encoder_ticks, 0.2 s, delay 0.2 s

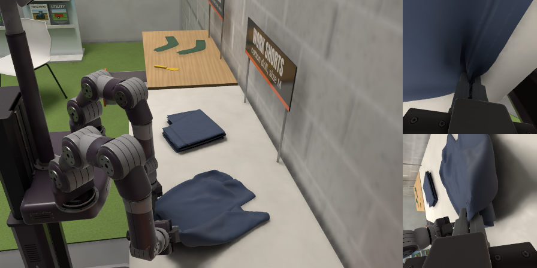R joints 49 37 25 114 -112 -57 75, 353 -262 940, 41 71 -57, 3 -63 -77, 7. L joints -45 38 32 107 -2 3 -20, 278 -29 815, 0 1 -100, -92 -39 0, 9. Torso joints 740. Base. Camera 289 -1103 1857, 14 83 -54, 99 -16 2
2605,2467,2330,3347,775,1402,2902,7,1536,2484,2416,3261,2029,2082,1818,9,740,0,0,2048

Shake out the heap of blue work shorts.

2605,2475,2329,3346,781,1404,2892,2,1536,2510,2389,3274,2030,2068,1820,8,776,0,0,2048
